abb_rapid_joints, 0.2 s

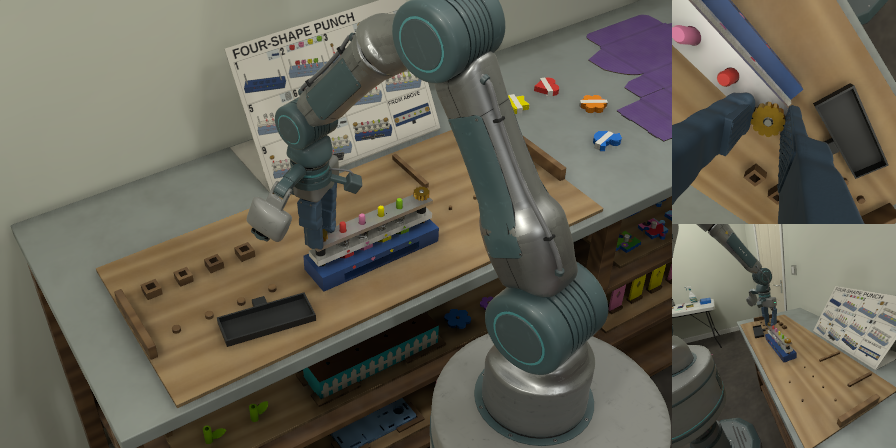R joints -4 22 116 0 41 -18, 499 34 111, 0 0 -100, -39 92 0, 28. Torso joints 191. Base. Camera -482 761 1174, 60 -47 -65, -64 -77 -4
MoveAbsJ [-4.3,22.3,116.5,-0.3,41.2,-18.3], vmax, fine, tool0;
g_MoveTo 27.8;
Set_torso [190.7];
Set_base [0.0,0.0,0.0];

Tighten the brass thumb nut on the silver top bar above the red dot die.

MoveAbsJ [-4.4,22.8,115.5,-0.6,41.4,9.0], vmax, fine, tool0;
g_MoveTo 0.0;
Set_base [0.1,0.0,0.0];
